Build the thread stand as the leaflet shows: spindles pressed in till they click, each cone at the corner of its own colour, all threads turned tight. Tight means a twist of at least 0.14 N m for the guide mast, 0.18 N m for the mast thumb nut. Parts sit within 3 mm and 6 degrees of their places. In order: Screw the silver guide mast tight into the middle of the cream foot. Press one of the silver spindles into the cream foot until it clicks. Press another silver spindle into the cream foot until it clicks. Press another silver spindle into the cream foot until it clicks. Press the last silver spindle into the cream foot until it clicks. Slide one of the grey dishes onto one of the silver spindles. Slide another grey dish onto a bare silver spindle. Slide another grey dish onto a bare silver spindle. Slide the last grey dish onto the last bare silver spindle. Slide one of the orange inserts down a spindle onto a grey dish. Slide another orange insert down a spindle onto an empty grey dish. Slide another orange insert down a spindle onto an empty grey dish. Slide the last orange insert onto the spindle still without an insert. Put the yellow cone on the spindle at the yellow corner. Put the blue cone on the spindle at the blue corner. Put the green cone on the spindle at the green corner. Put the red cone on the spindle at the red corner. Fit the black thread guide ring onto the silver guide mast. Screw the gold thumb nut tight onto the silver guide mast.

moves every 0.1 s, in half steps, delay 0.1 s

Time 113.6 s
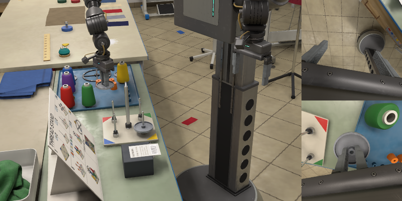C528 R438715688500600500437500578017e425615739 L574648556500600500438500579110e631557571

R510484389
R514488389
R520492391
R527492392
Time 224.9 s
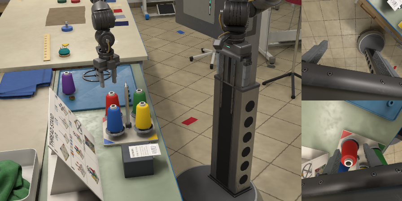C528 R444704671500600500575501566048e433606724 L560648556500600500446500584110e617556566

R467520609500494500500e483498599
R467522609500494500500
R469524610500494500500
R470526611502494499500
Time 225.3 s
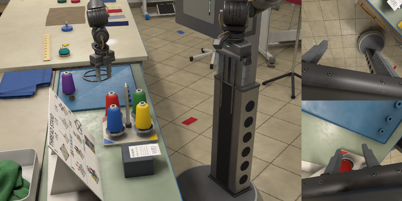C528 R436708694500600499572501569048e429606745 L560648556500600500446500584110e617556566

R468526612500494500500
R470526611500494500500
R473526612500494500500e519518608
R474526610500494500500e524518605
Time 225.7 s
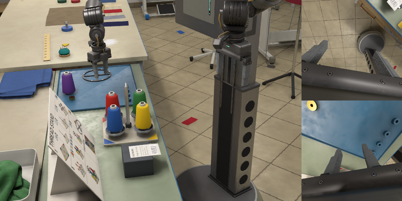C528 R430714717500600500569500572048e430609767 L560648556500600500446500584110e617556566

R474526610501494502500
R475528612501494502500
R475530612500494500500e539522588
R477534611502494499500
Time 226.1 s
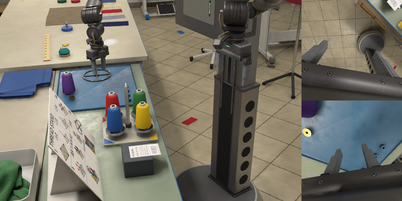C528 R425719737500600500566500575048e435613787 L560648556500600500446500584110e618557566

R475534612500496500500
R475538607500496500500
R475540607501494502500
R476544604501494502500
